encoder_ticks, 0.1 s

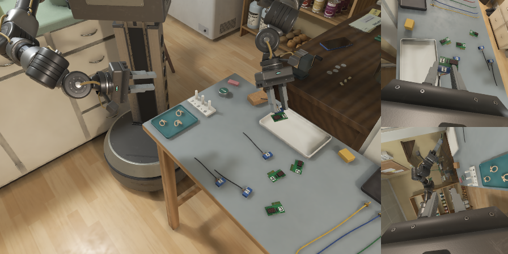R joints 71 -2 -66 62 -62 37 -53, 479 191 1023, -48 84 -25, 12 -22 -97, 32. L joints -16 71 23 120 -69 -40 -52, 450 587 921, 61 26 -75, 46 -88 7, 30. Torso joints 720. Camera 1165 385 1572, -68 -8 -73, -10 99 -1
2858,2027,1298,2753,1348,2465,1447,32,1863,2858,2309,3415,1266,1590,1453,30,720

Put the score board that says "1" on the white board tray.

2858,2027,1297,2753,1348,2465,1446,32,1844,2941,2223,3423,1257,1552,1643,0,720
